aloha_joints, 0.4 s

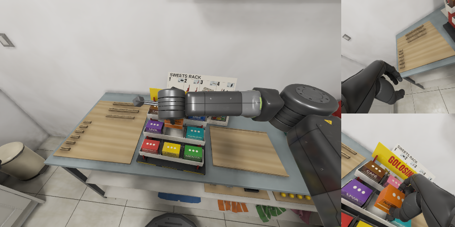R joints 95 13 -89 109 47 -100 98, 462 30 247, 18 -3 -98, 98 -11 18, 28, tips 15 17 124, 15 75 125, 6 45 63, -10 42 56, -22 42 51. L joints 108 137 -72 139 92 -84 19, 167 481 291, 0 0 -100, -96 -29 0, 18, tips 13 -29 124, 21 -62 125, 4 -62 125, -10 -40 66, -22 -39 60. Torso joints 317. Base. Camera 85 12 614, 73 7 -68, 9 -100 0
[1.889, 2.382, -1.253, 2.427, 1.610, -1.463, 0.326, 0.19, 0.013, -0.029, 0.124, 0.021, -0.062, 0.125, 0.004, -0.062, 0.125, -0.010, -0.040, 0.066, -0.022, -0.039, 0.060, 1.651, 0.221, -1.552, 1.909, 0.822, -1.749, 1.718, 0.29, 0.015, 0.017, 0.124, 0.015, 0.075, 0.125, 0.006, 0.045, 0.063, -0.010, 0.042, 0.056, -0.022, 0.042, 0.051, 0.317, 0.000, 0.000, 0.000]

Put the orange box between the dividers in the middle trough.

[1.889, 2.383, -1.254, 2.425, 1.610, -1.463, 0.324, 0.19, 0.014, -0.029, 0.125, 0.021, -0.062, 0.125, 0.005, -0.062, 0.125, -0.010, -0.040, 0.067, -0.021, -0.039, 0.060, 1.610, 0.215, -1.587, 1.879, 0.766, -1.709, 1.723, 0.13, 0.017, 0.041, 0.119, 0.018, 0.052, 0.119, 0.006, 0.045, 0.063, -0.010, 0.043, 0.056, -0.022, 0.042, 0.050, 0.317, 0.000, 0.000, 0.000]
